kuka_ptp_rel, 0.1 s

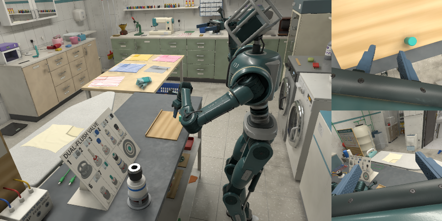R joints 41 67 30 135 -84 74 22, 339 -267 572, 84 54 -7, 55 -84 3, 110. L joints 57 21 -70 106 -132 91 45, 447 7 100, 28 -16 -95, -49 -87 0, 45. Torso joints 478. Base. Camera 125 1288 817, 26 -85 -46, -96 -27 -6

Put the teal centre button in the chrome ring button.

R: PTP_REL {A1 0.03, A2 0.05, A3 -0.06, A4 0.02, A5 0.00, A6 -0.05, A7 0.04}
L: PTP_REL {A1 0.05, A2 -2.87, A3 -1.14, A4 -2.66, A5 -0.61, A6 -1.33, A7 -1.21}
